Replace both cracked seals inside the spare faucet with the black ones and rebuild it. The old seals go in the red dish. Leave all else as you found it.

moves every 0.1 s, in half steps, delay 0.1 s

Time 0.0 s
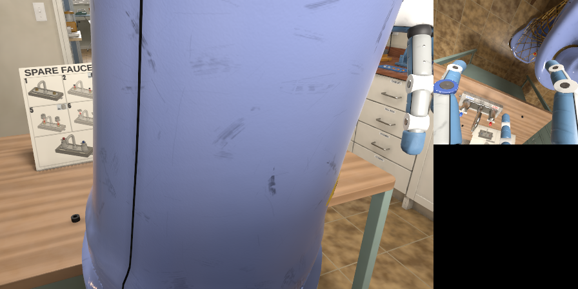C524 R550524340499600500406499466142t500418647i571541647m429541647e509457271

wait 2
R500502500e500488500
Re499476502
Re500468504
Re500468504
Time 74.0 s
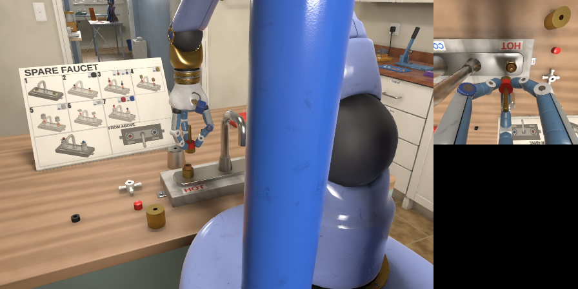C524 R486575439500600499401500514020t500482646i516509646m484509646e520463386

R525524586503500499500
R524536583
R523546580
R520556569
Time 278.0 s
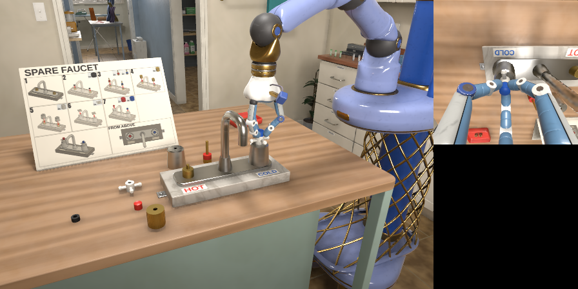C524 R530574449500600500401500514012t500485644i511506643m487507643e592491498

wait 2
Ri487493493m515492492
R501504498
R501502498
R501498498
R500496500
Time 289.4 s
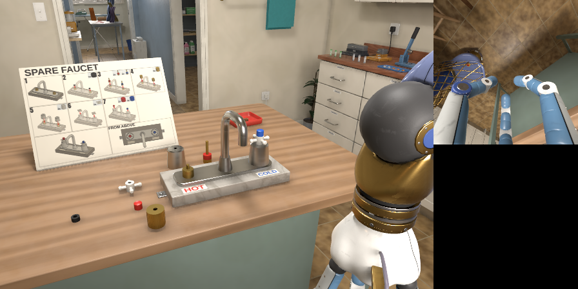C524 R537583322500600499440501580034t500475647i522512647m479512647e599472331

B546560436
B546560436
B546560436
B546559437
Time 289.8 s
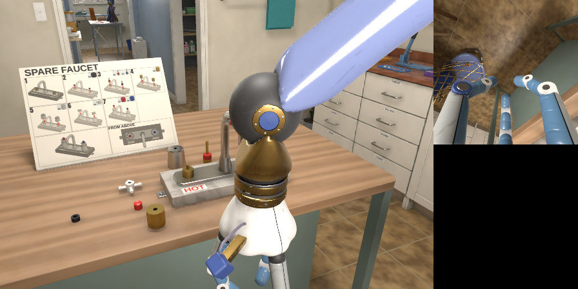C524 R508583334500600499456501590034t500475647i522512647m479512647e570472331

B545558439
B543556440
B542555442
B541554444
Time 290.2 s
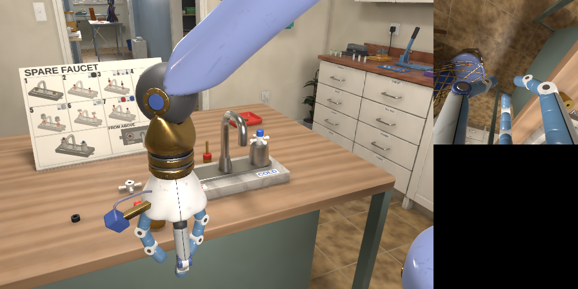C524 R482583351500600499474501596034t500475647i522512647m479512647e543472336

B540552445
B537549448
B535547451
B533544453
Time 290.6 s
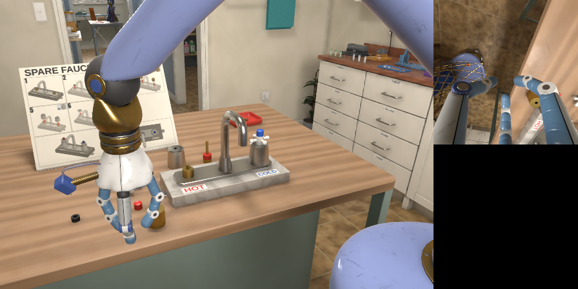C524 R462583369500600499489501599034t500475647i522512647m479512647e520472344

B532542456
B529539459
B526536463
B524532466
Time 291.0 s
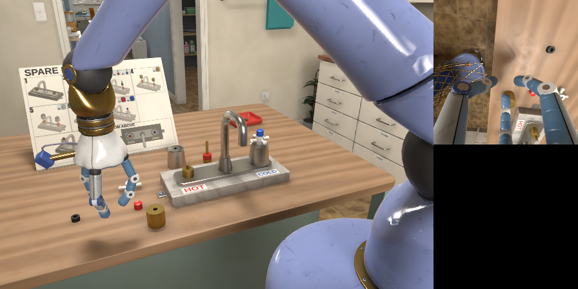C524 R448583385500600499502501600034t500475647i522512647m479512647e504472353

B522529470
B518526473
B515522477
B513518481
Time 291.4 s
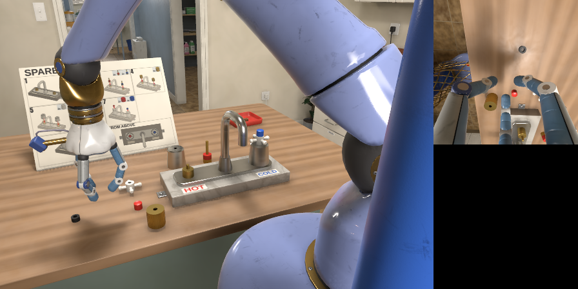C524 R440583397500600499511501599034t500475647i522512647m479512647e493472360

B511515485
B508511489
B504506494
hold
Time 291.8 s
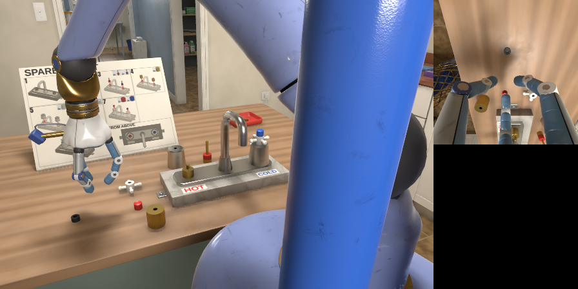C524 R436583403499600499515501599034t500475647i522512647m479512647e489472364

hold
hold
hold
R482496495t500501500i498499500m501499500
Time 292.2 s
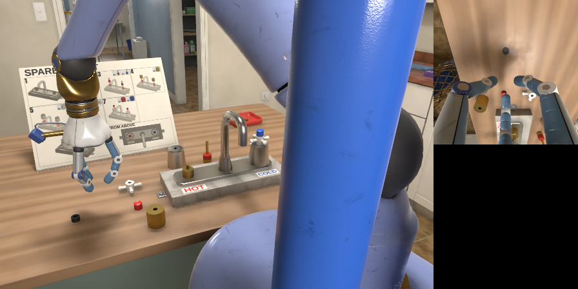C524 R436583404499600499515501599034t500475647i522512647m479512647e489472364

R464498487t500505498i493496497m506496497
R452522484t500502500i497499500m502499500
R449546484t500503499i496498498m504498498
R463554489t500507498i491495496m509495496
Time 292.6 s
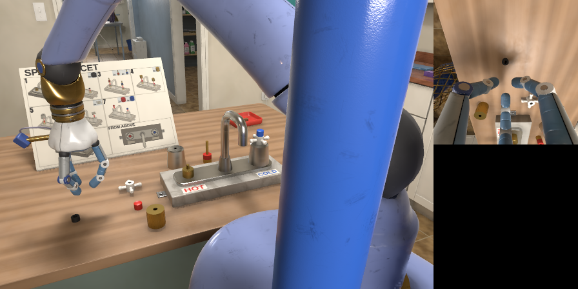C524 R427587401500600499515501599027t500478646i518510646m482511646e483478363

R479550493502500501500t500501500i499499500m501500500
R492534498t500504499i494496498m506497498
R498520499t500497502i506503503m495503503
R500510500500500500500
